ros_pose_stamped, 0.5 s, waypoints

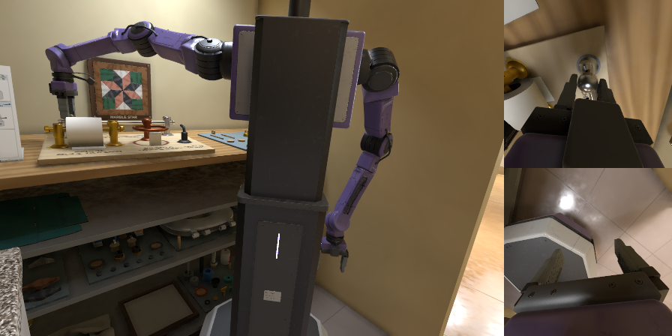R 199 -242 420, 0 0 -100, 0 -100 0, 94. L 185 835 959, -1 -1 -100, 96 29 -1, 40. Base. Camera -774 35 1082, 96 7 -27, 10 -99 7
right_pose: {position: {x: 0.1988, y: -0.2421, z: 0.4196}, orientation: {x: 1.000, y: 0.000, z: 0.000, w: 0.000}}
right_gripper: {position: 0.0940}
left_pose: {position: {x: 0.1847, y: 0.8347, z: 0.9589}, orientation: {x: -0.596, y: -0.803, z: 0.005, w: 0.000}}
left_gripper: {position: 0.0400}
base: {forward: 0.0000, left: 0.0000, turn_left: 0.000}

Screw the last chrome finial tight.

right_pose: {position: {x: 0.1989, y: -0.2423, z: 0.4196}, orientation: {x: 1.000, y: 0.000, z: 0.000, w: 0.000}}
left_pose: {position: {x: 0.1839, y: 0.8347, z: 0.9587}, orientation: {x: 0.005, y: -1.000, z: 0.004, w: 0.004}}
